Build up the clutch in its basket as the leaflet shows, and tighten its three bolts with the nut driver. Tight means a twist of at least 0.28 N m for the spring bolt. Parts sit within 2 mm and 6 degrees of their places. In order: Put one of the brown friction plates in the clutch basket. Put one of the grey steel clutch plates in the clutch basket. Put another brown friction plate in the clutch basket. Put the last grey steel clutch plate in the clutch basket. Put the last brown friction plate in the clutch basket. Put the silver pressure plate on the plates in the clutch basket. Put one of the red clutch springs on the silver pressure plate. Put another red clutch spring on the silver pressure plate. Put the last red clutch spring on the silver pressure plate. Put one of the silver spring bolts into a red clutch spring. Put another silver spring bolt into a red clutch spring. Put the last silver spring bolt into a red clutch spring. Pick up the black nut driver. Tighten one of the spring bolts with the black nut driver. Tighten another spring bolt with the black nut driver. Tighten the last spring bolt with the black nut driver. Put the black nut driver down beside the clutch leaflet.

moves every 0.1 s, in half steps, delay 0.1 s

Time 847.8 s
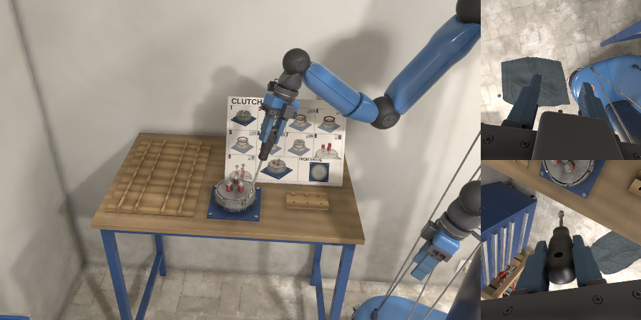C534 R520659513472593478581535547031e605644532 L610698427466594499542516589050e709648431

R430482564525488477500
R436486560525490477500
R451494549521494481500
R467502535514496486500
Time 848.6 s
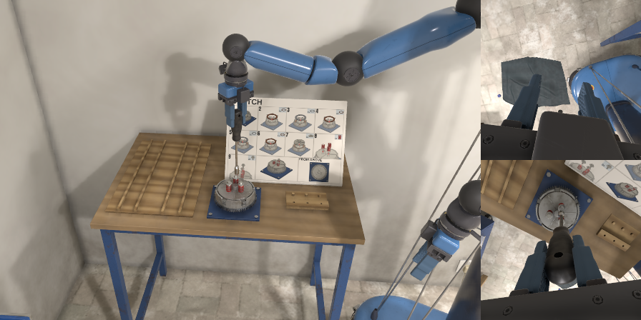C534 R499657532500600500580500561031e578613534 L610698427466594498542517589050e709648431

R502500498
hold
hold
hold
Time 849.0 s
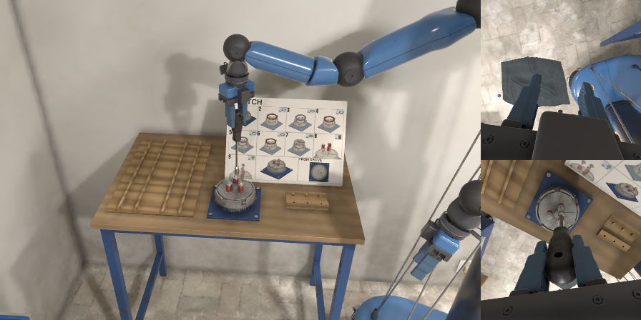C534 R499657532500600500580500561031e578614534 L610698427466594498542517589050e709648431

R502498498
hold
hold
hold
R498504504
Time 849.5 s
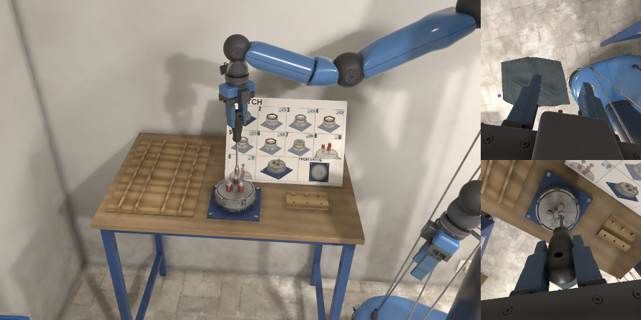C534 R499657532500600500580500561031e578614534 L610698427466594498542517589050e709648431

R496510510
R496510512
R496510510
hold
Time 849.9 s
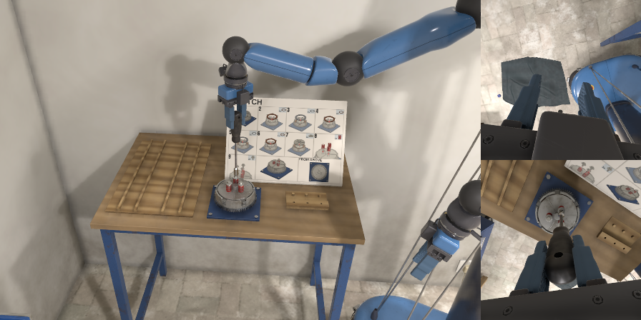C534 R498659534500600500580500561031e578613535 L610698427466594498542517589050e709648431

hold
R500502500
R502506500
R502504500500508500500
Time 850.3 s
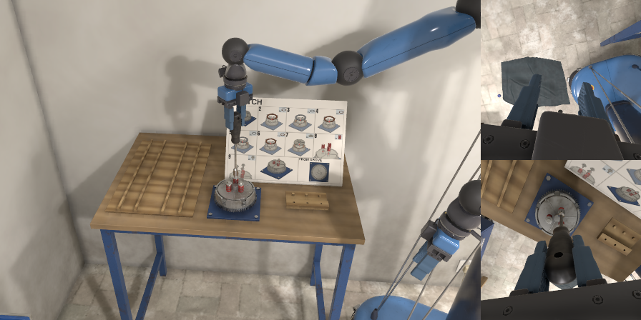C534 R498661534500600500580500561031e577613535 L610698427466594498542517589050e709648431

R500504500500516500500
R500502500500518500500
R500500500500516500500
R500498500500510500500
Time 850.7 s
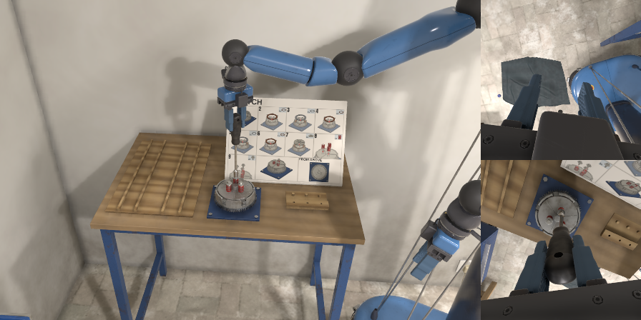C534 R498662534500600500586500551031e578613535 L610698427466594498542517589050e709648431

hold
hold
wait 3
R500496502
hold
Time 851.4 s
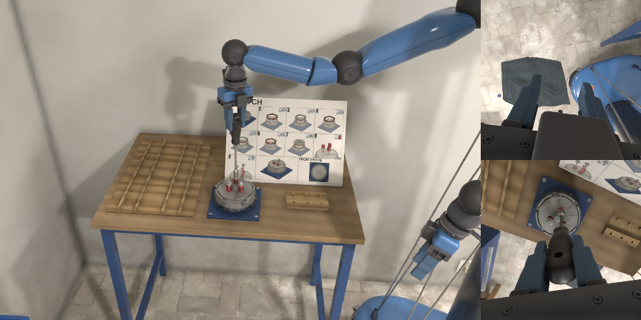C534 R498661534500600500587500549031e577613535 L610698427466594498542517589050e709648431

hold
hold
R502498500502546502500
R504498502502592502500
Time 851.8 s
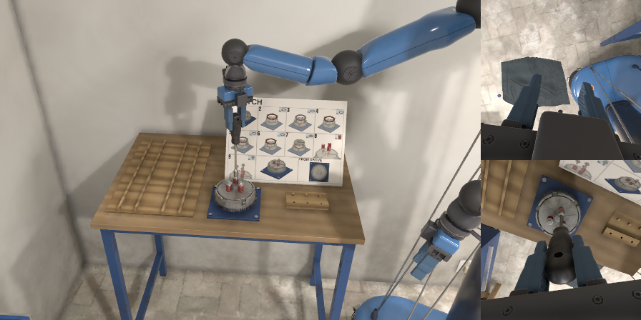C534 R498661534500600500589500545031e577613536 L610698427466594498542517589050e709648431

R506498502502608500500
R504498500502610500500
R504498498502610500500
R506498498500608500500
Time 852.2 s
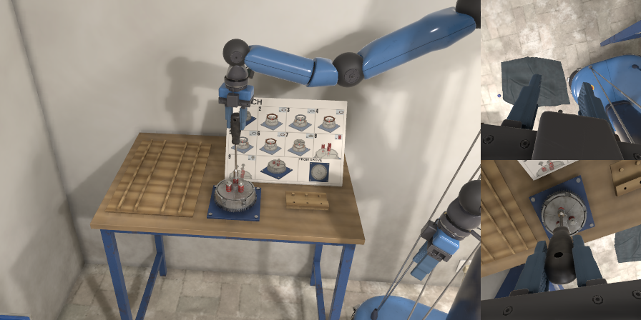C534 R499661534500600500594500465031e578614536 L610698427466594498542517589050e709648431

R504498498500608500500
R504498498500608500500
R504498496500610500500
R502498496500610500500
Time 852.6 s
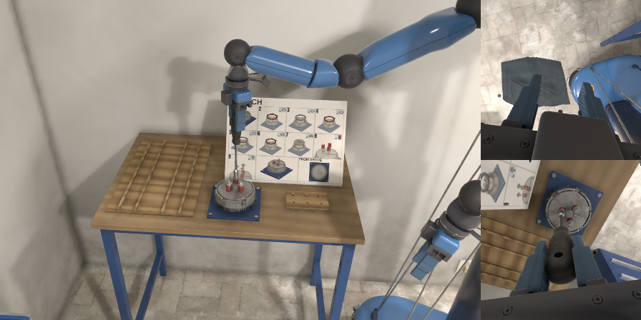C534 R500661534500600500538500407031e579615535 L610698427466594498542517589050e709648431

R500498494500610500500
R500498494500610500500
R500498496498608500500
R498498496498608500500
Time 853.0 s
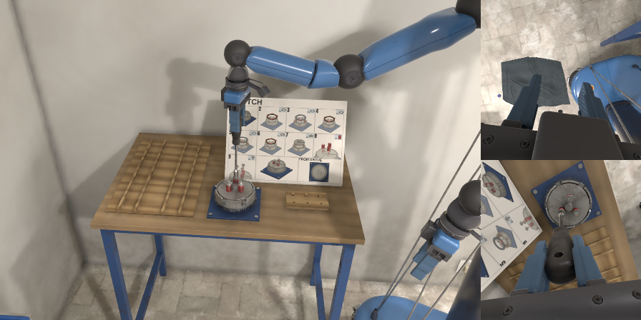C534 R500661533500600500456500410031e579615535 L610698427466594498542517589050e709648431

R498498496498610500500
R496498496500610500500
R496498498498608500500
R496498498498608502500
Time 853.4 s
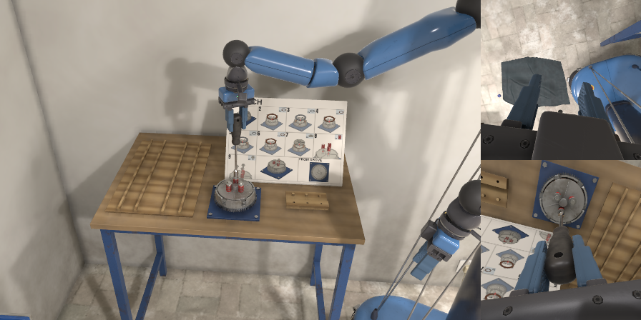C534 R499661532500600500404500472031e578614534 L610698427466594498542517589050e709648431

R496498500498610502500
R496498500500610502500
R496498502500610502500
R496498502500610502500
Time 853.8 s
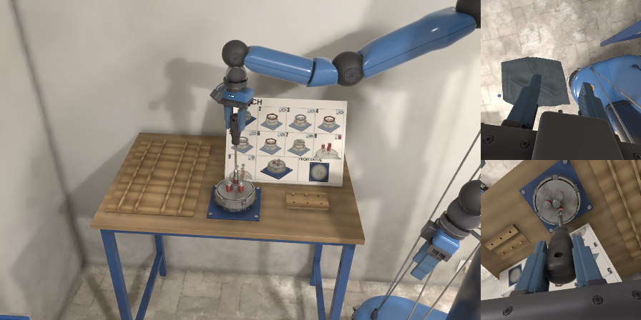C534 R499661532500600500415500552031e578613534 L610698427466594498542517589050e709648431

R496498504500608502500
R496498504500600502500
R498496502500556502500
R500492500500508502500
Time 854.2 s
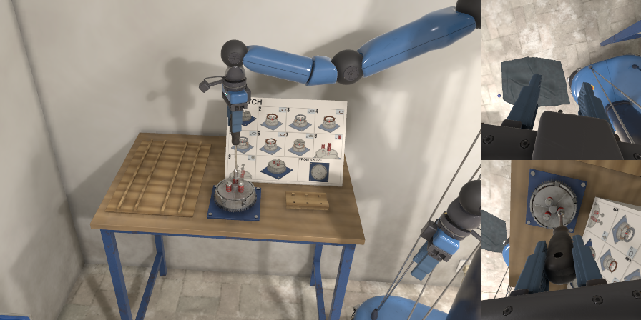C534 R498661533500600500473500596031e577612535 L610698427466594498542517589050e709648431

R500488500500484502500
R500490498500472500500
R502494498500438500500
R504496496500404500500
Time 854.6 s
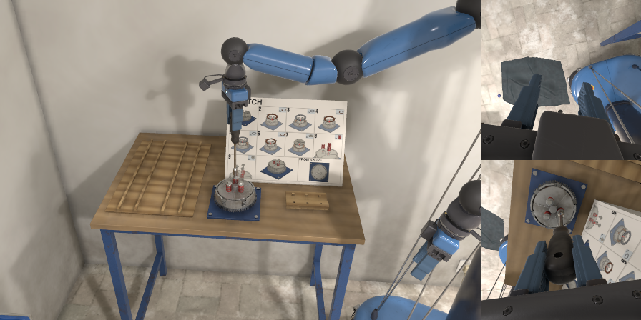C534 R498660533500600500457500591031e577612535 L610698427466594498542517589050e709648431

R504498496500390500500
R504498496500388500500
R506500498500388500500
R506500500500386498500
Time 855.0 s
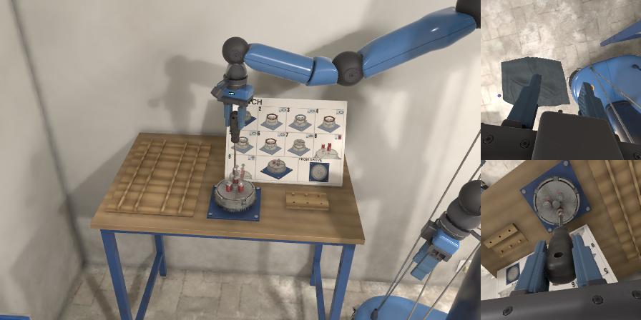C534 R498659532499600500404499529031e578613535 L610698427466594498542517589050e709648431

R506498500500386500500
R504498500500388500500
R504500502500388500500
R504498504500386500500
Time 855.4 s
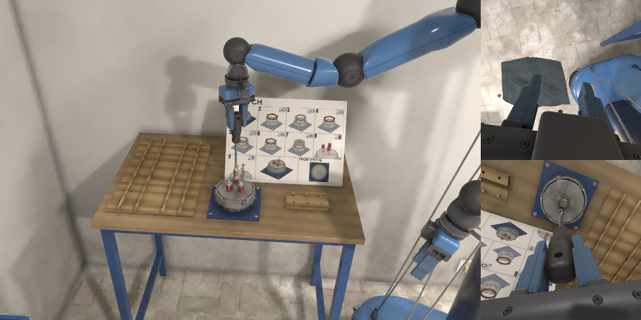C534 R500660532500600499415500447031e578614535 L610698427466594498542517589050e709648431

R504498504500386500500
R502498504500386500500
R502498504500386500500
R502498504500386500500
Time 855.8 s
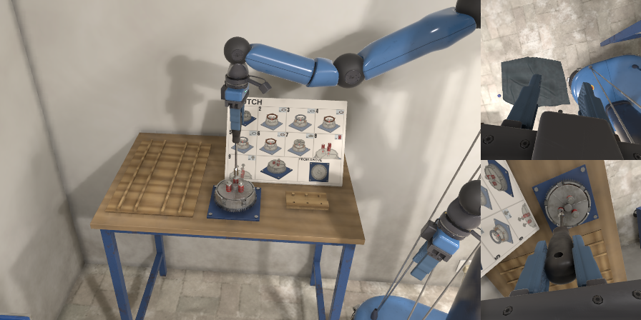C534 R500660533500600499487499401031e578615535 L610698427466594498542517589050e709648431

R500498506500388500500
R498498506500388500500
R498498504500386500500
R498498502500386500500
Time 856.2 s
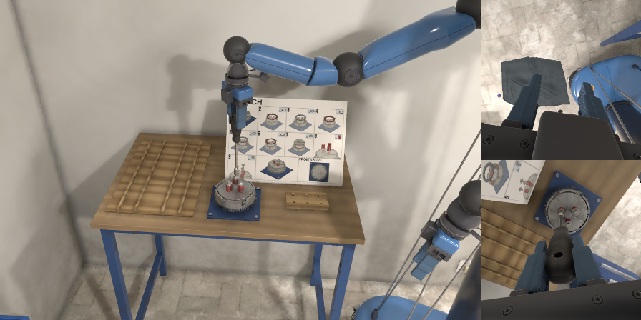C534 R500659534501600500567499425031e578614536 L610698427466594498542517589050e709648431

R496498502500386502500
R496498502500388502500
R498500500500386500500
R496498498500386500500
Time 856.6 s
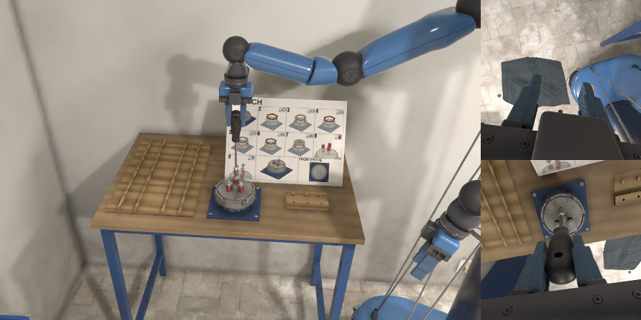C534 R499659535500600500600500502031e578614536 L610698427466594498542517589050e709648431

R496498498500386500500
R496500498500394500500
R498498498500436500500
R500498498500478500500
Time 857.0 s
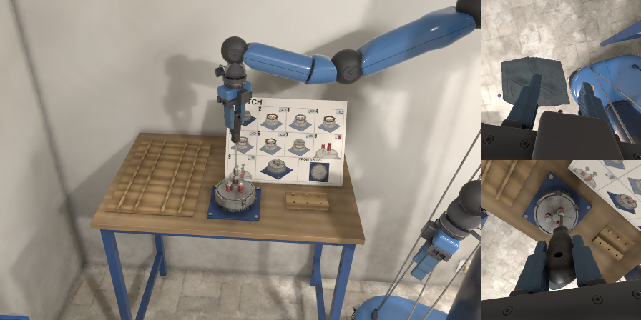C534 R498660534500600500568500573031e577612535 L610698427466594498542517589050e709648431

hold
hold
R502500500500500502500
R502502500
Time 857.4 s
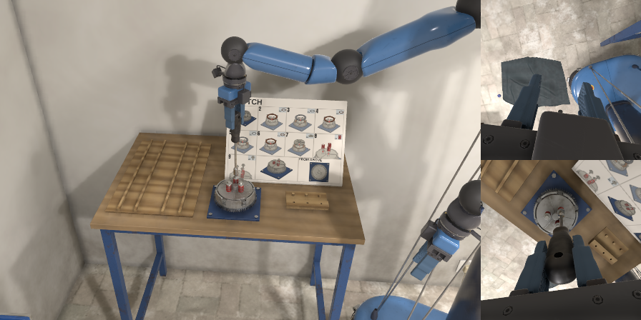C534 R498660534500600500565500576031e577612535 L610698427466594498542517589050e709648431

R502506500
R502508500
R502506500500506500500
R500504502500510500500
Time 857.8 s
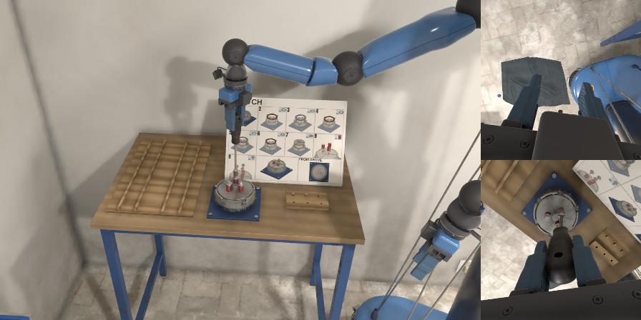C534 R498661534500600500566500576031e578614535 L610698427466594498542517589050e709648431

R500502502500508500500
hold
hold
R502498502502548500500
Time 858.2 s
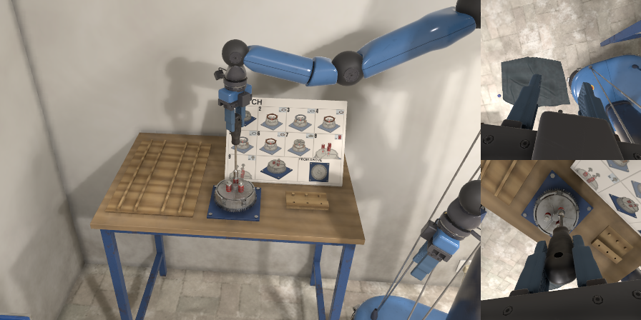C534 R498662534500600500569500572031e578613536 L610698427466594498542517589050e709648431

R504498502502598500500
R506498502502614500500
R506498502502616500500
R506498500502616500500
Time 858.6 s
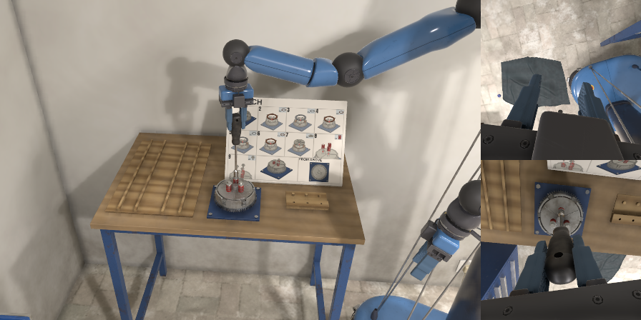C534 R499662534500600500599500511031e578614536 L610698427466594498542516589050e709648431

R506498500502616500500
R506498498502616500500
R506498498502616500500
R504498498500614500500
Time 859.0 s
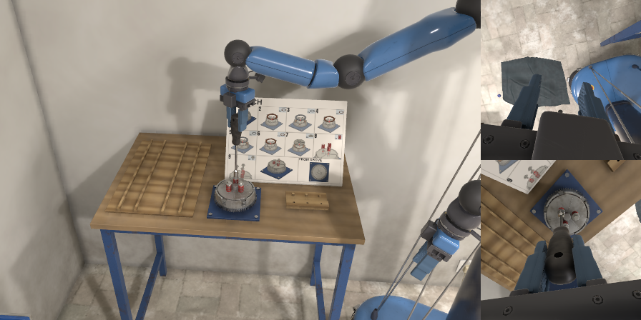C534 R500662534500600500572501430031e579616535 L610698427466594498542516589050e709648431

R504498498500616500500
R502498496500616498500
R502498494500616498500
R500498494500616500500
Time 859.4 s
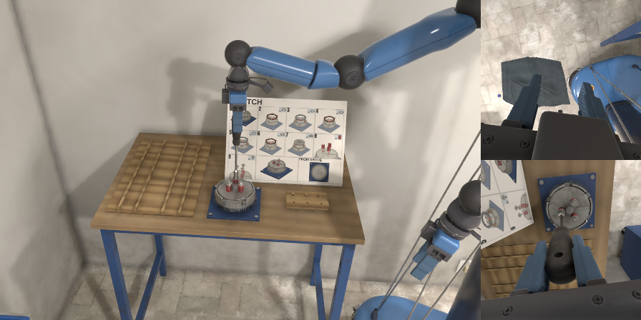C534 R500662533500600500492500400031e579616535 L610698427466594498542517589050e709648431

R500498496500616500500
R498498496500616500500
R498498496500616500500
R498498498498616500500
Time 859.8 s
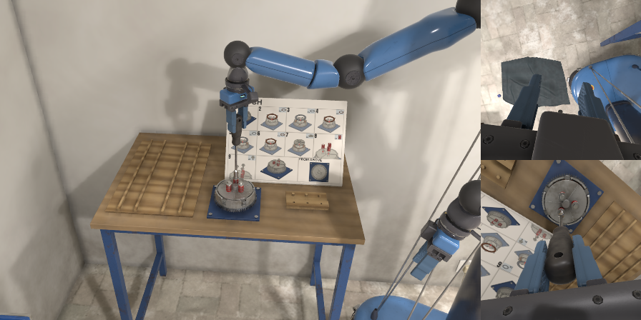C534 R500662532500600501418500443031e579615534 L610698427466594498542517589050e709648431

R496498500498616500500
R496498500498616500500
R496498500500616500500
R496498500500616500500
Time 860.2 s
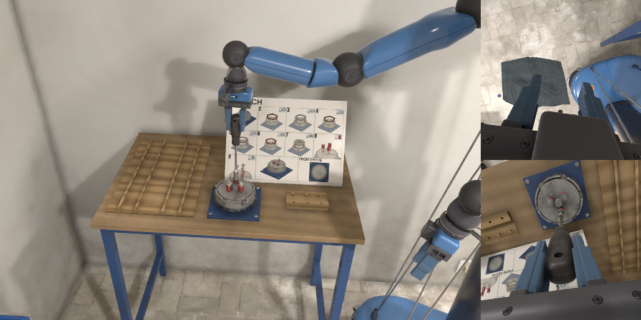C534 R499662532500600500404500528031e578614534 L610698427466594498542517589050e709648431

R498498502500616500500
R498498504500616502500
R498498504500606502500
R500496502500558502500
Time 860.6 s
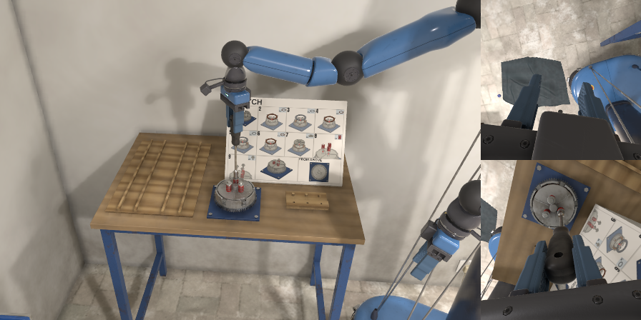C534 R498662533500600500460500592031e577613535 L610698427466594498542517589050e709648431

R500492500500508502500
R500488498500484500500
R500488498500472500500
R502492498500438500500
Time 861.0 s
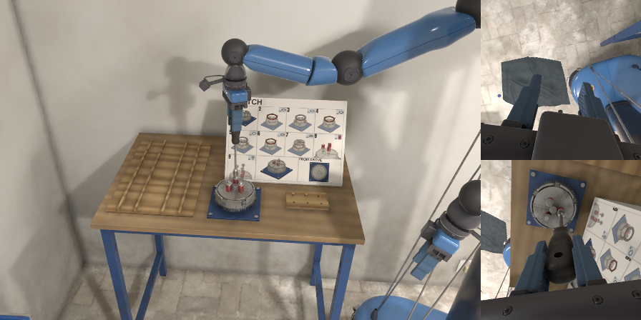C534 R498660533500600500466500594031e577613535 L610698427466594498542517589050e709648431

R502496498500404500500
R504500496500390500500
R504500496500388500500
R506498498500388500500
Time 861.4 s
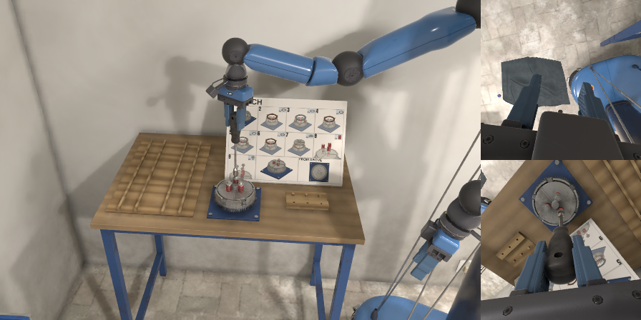C534 R498660532500600500413500549031e578613535 L610698427466594498542517589050e709648431

R506498498500388498500
R506498500500386498500
R504498502500386500500
R504500502500388500500
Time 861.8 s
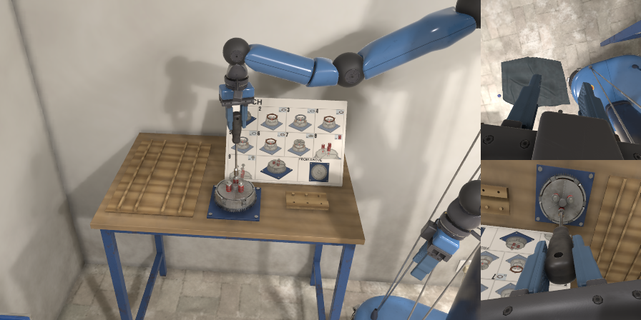C534 R500660532500600500406500465031e578614534 L610698427466594498542517589050e709648431

R506498502500388500500
R504498504500386500500
R502498506500386498500
R502498504500386498500
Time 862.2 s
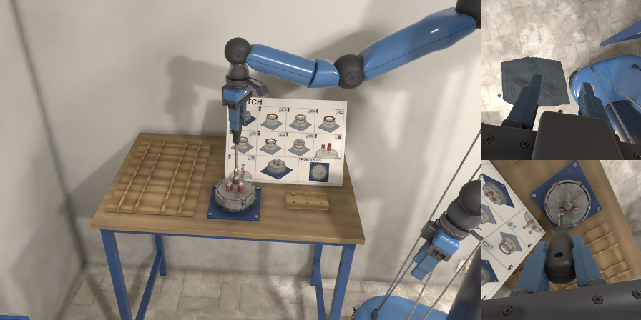C534 R500660533500600500465500406031e579615535 L610698427466594498542517589050e709648431

R502498504500386500500
R500500506500386500500
R498498506500386500500
R498498504500386500500
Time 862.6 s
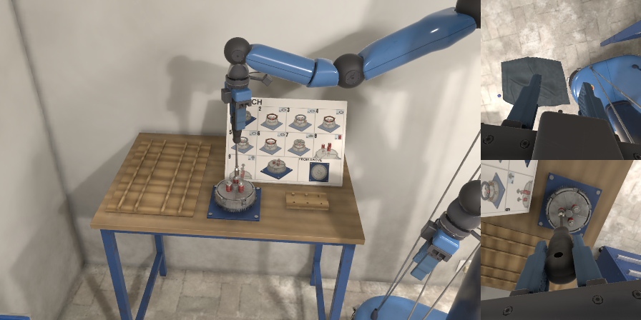C534 R500660534501600500549500413031e579615535 L610698427466594498542517589050e709648431

R498498502500388500500
R496498502500388500500
R496498502500386500500
R496498500500386500500
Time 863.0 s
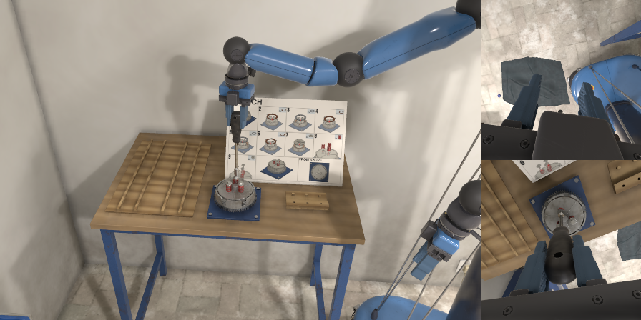C534 R499660534500600500598500481031e578614535 L610698427466594498542517589050e709648431

R496498500500386500500
R496498498500386500500
R496500498500394500500
R498500498500434500500
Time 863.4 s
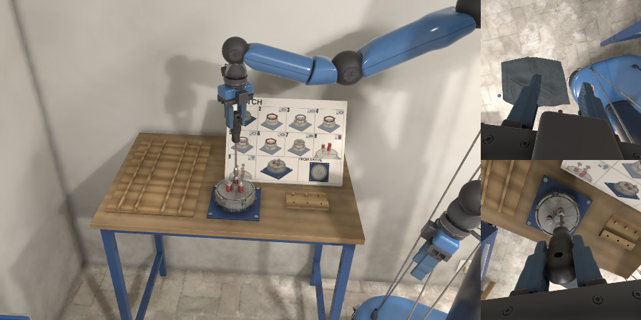C534 R498660534500600501578500562031e577613535 L610698427466594498542517589050e709648431

hold
hold
hold
R502504500498500500500
R502508498
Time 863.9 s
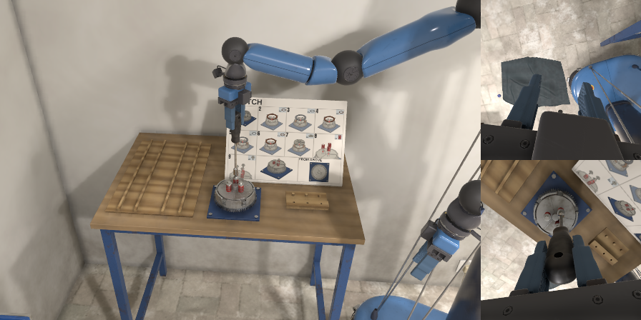C534 R498660534500600501565500576031e577613535 L610698427466594498542517589050e709648431

R500508498500506500500
R500506500500510500500
hold
hold
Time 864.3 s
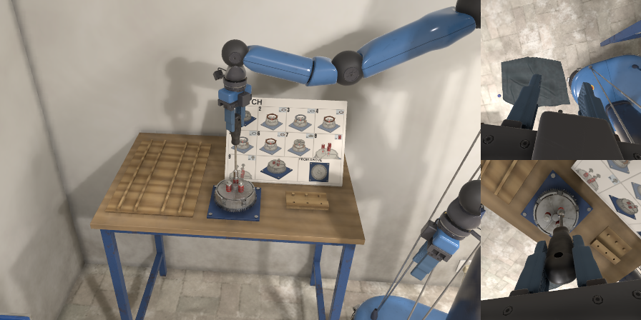C534 R498662534500600500568500573031e578613535 L610698427466594498542517589050e709648431

hold
R502498500500550500500
R504498502500600500500
R506498500500614500500
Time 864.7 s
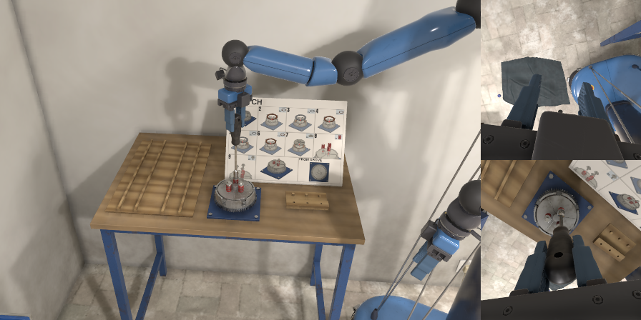C534 R498662534500600500579500561031e578613535 L610698427466594498542517589050e709648431

R506498500500614500500
R506498498500616500500
R506498498500616500500
R506498498500616500500
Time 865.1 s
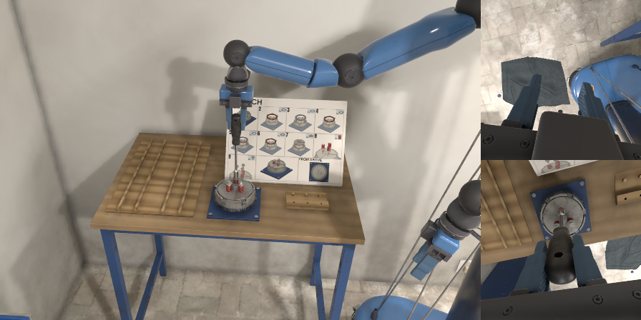C534 R499662534500600500598500479031e579615535 L610698427466594498542517589050e709648431

R504498496500616498500
R504498496500616498500
R504498496500616500500
R504498496500616500500
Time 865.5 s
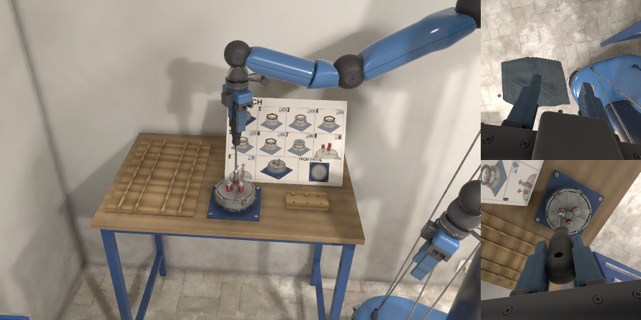C534 R500662533500600501545501411031e579616535 L610698427466594498542517589050e709648431

R502498494500616498500
R500498494498616498500
R500498496498616500500
R500498496498614500500
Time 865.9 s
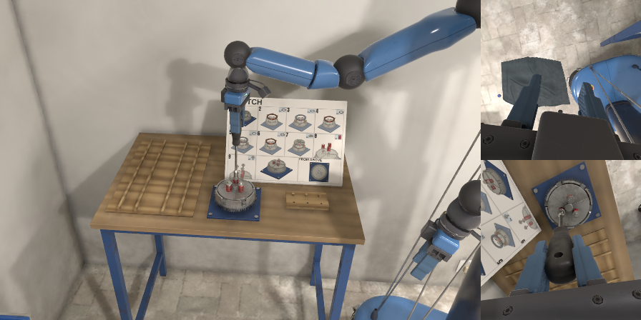C534 R500662533500600501460501409031e579616535 L610698427466594498542517589050e709648431

R498498496500614498500
R498498496500616498500
R498498496498618500500
R498498498498616500500
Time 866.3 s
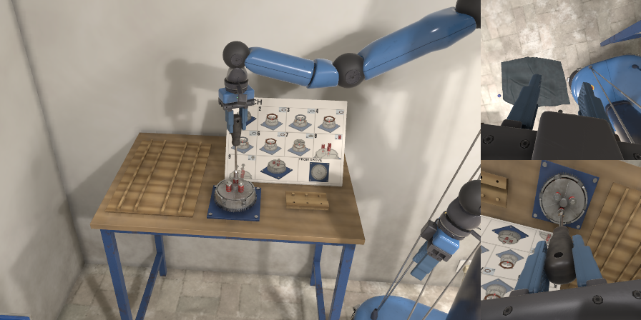C534 R499662532500600501404500473031e578614534 L610698427466594498542517589050e709648431

R496498500498616500500
R496498502498616500500
R498498502498616500500
R498498502498616500500
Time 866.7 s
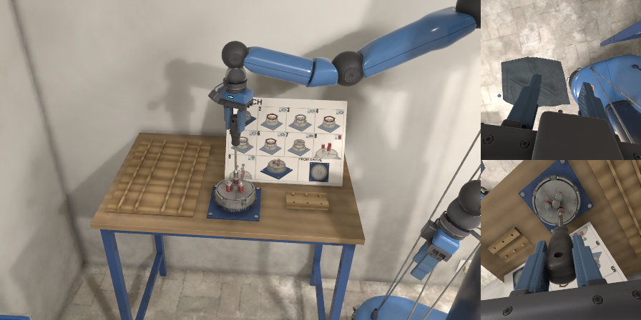C534 R498662532500600500418500557031e577613534 L610698427466594498542517589050e709648431

R498498502500606500500
R500496500500560500500
R502492500498508500500
R502488498498484500500
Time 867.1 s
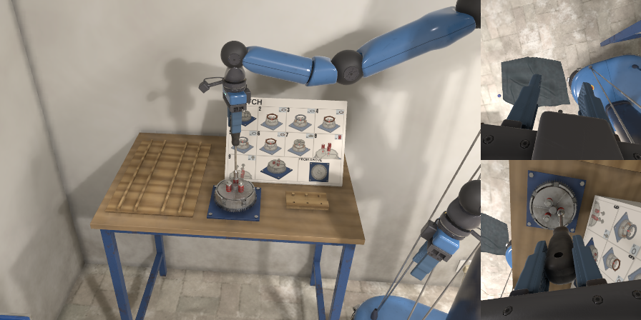C534 R498662533500600500474500597031e577612535 L610698427466594498542517589050e709648431

R500488498498472500500
R502492498500440500500
R502496498500408500500
R504498496500394500500
